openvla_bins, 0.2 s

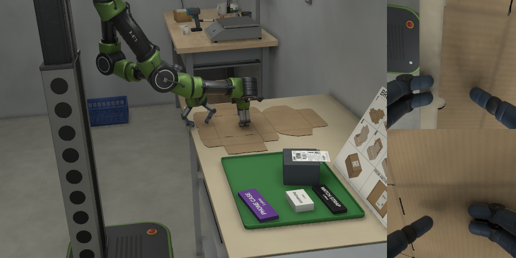R 201 -36 2071, 2 74 67, 15 66 -73, 42, tips 0 -31 130, 12 28 130, -12 28 130. L 26 -18 2063, 14 92 38, 98 -18 7, 43, tips 0 31 129, 12 -29 130, -12 -29 130. Base. Camera 1589, -5 -92 -38

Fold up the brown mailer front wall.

128 128 128 128 128 128 106 128 128 128 128 129 128 128 129 128 130 130 130 128 128 128 88 128 128 128 128 128 128 128 128 128 128 128 128
